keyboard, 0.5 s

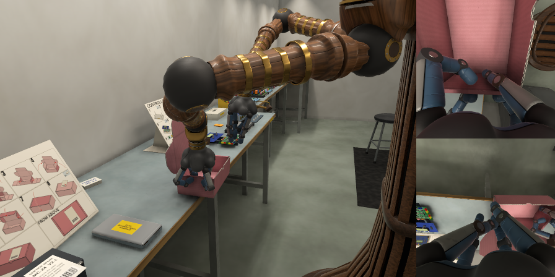R 118 396 1256, -13 99 4, -88 -10 -46, 0, tips 0 28 160, 25 5 188, -1 35 190, -24 4 188. L -53 525 1032, 0 98 18, 89 -8 44, 12, tips 0 1 179, 34 0 132, 7 -31 127, -30 4 129. Base. Camera 1362, -1 31 95, 100 4 0

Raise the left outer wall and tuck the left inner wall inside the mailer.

R> middle 0 1 -1 L> r9 w2 i11 e1 l4 x12 middle -2 -1 1 ring -1 -2 0
